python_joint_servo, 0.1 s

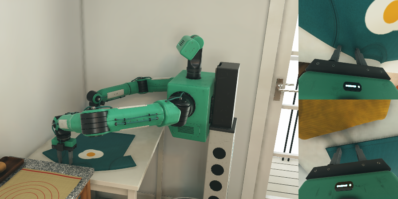R joints 78 15 -85 78 -102 89 -34, 647 -17 800, 0 0 -100, -99 -12 0, 46. L joints 100 55 -118 95 94 -70 -45, 601 373 797, -1 1 -100, -99 -12 1, 46. Torso joints 540. Base. Camera -211 1498 1586, 30 -90 -32, -94 -33 3
right.servo_j([1.359, 0.269, -1.484, 1.364, -1.780, 1.551, -0.599])
right.gripper.move(0.046)
left.servo_j([1.747, 0.962, -2.058, 1.661, 1.641, -1.230, -0.791])
left.gripper.move(0.046)
torso.move(0.540)
base.move(0.000, 0.000, 0.000)

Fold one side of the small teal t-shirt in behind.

right.servo_j([1.357, 0.269, -1.485, 1.364, -1.782, 1.549, -0.600])
left.servo_j([1.743, 0.961, -2.058, 1.662, 1.638, -1.226, -0.788])
